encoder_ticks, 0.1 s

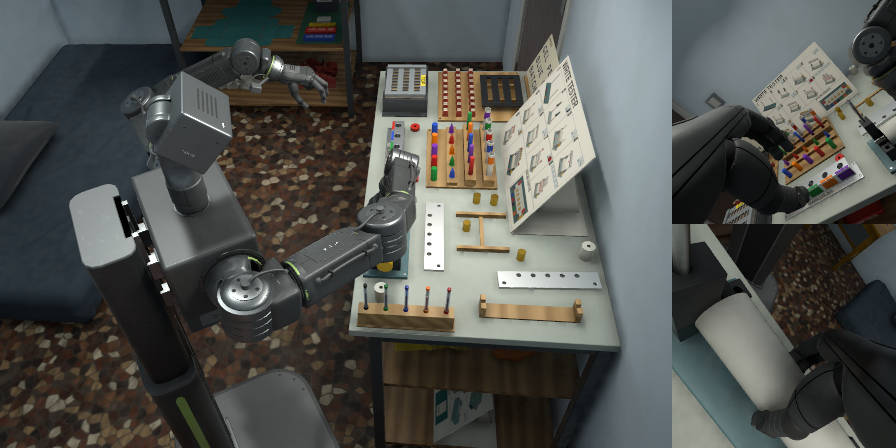R joints 84 -8 -105 50 113 -78 -107, 504 94 46, 31 -8 -95, -90 31 -32, 40, tips 18 12 105, 19 65 106, 4 63 104, -9 36 47, -18 35 43. L joints 136 104 -116 123 96 -54 -4, 442 368 290, 31 -15 -94, -85 40 -35, 36, tips 12 -15 104, 20 -64 106, 5 -64 105, -8 -34 55, -18 -32 50. Torso joints 698. Base. Camera 3 -847 1190, 25 64 -72, 90 -43 -7
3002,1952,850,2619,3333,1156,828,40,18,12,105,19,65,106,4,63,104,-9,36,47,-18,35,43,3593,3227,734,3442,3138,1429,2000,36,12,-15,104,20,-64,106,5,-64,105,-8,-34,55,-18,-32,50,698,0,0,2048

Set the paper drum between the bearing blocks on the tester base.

3002,1951,849,2618,3333,1155,828,27,18,14,105,19,64,105,4,62,104,-9,35,47,-18,35,43,3593,3226,733,3441,3138,1429,2000,36,13,-14,104,19,-63,106,5,-64,106,-8,-34,56,-18,-32,50,698,0,0,2048
